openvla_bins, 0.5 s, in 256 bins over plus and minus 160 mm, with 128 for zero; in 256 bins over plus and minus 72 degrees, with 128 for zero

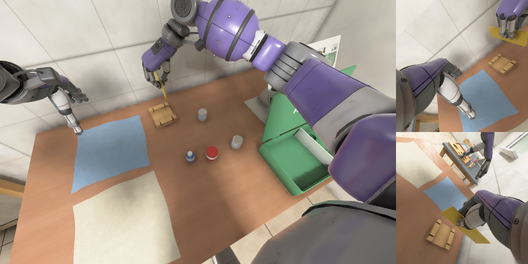R -128 -170 499, -10 40 91, -89 37 -26, 0, tips 15 40 125, 23 55 125, 7 54 126, -10 42 56. L -308 -50 379, 0 57 82, 34 77 -54, 96, tips 15 12 123, 21 -106 124, 4 -106 125, -13 -107 122. Base. Head -25 55. Camera 546, 0 -57 -82

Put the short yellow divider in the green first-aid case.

161 80 51 128 129 130 1 128 128 128 128 128 128 128 128 128 128 128 128 128 128 128 128 128 128 255 128 128 128 128 128 128 128 128 128 128 128 128 128 128 128 128 128
